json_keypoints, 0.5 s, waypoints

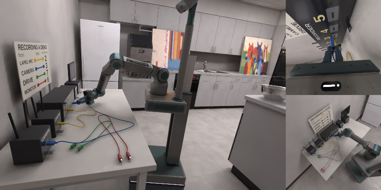R 657 205 69, 44 89 -14, -19 -6 -98, 10. Base. Camera 212 1207 470, -2 -96 -29, -100 -1 8
{"arm": {"points": [604.1, 98.6, 85.7, 659.5, 206.1, 84.0, 653.9, 204.4, 54.8]}, "base": [0.0, 0.0, 0.000]}

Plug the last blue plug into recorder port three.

{"arm": {"points": [605.6, 138.2, 73.0, 660.2, 245.4, 67.6, 656.3, 244.5, 47.8]}}
